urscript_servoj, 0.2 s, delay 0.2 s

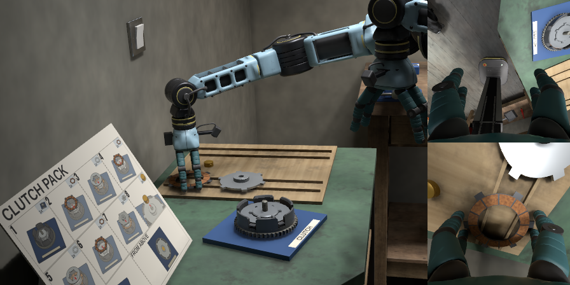R joints 40 73 -43 54 -100 81 105, 414 -641 27, 0 1 -100, 63 77 0, 112, tips 19 -64 131, 19 65 132, -19 65 131, -19 -65 132. L joints 99 2 -81 85 -82 100 -6, 405 -77 250, 0 0 -100, 0 -100 0, 112, tips 19 66 131, 19 -66 131, -19 -66 131, -19 66 131. Torso joints 738. Base. Camera 1408 483 628, -66 -68 -33, -70 71 -8
servoj([0.6991, 1.2687, -0.7508, 0.9354, -1.7377, 1.4132, 1.8367]) # right
rq_move(0) # right
set_thumb([0.019, -0.064, 0.131]) # right
set_index([0.019, 0.065, 0.132]) # right
set_middle([-0.019, 0.065, 0.131]) # right
set_ring([-0.019, -0.065, 0.132]) # right
servoj([1.7309, 0.0411, -1.4148, 1.4752, -1.4253, 1.7456, -0.1113]) # left
rq_move(0) # left
set_thumb([0.019, 0.066, 0.131]) # left
set_index([0.019, -0.066, 0.131]) # left
set_middle([-0.019, -0.066, 0.131]) # left
set_ring([-0.019, 0.066, 0.131]) # left
set_torso([0.738])
set_base([0.000, 0.000, 0.0000])

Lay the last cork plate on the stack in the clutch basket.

servoj([0.7000, 1.2589, -0.7532, 0.9239, -1.7431, 1.4067, 1.8335]) # right
rq_move(32) # right
set_thumb([0.019, -0.057, 0.131]) # right
set_index([0.019, 0.055, 0.131]) # right
set_middle([-0.019, 0.058, 0.131]) # right
set_ring([-0.019, -0.058, 0.131]) # right
set_base([0.000, 0.000, 0.0003])
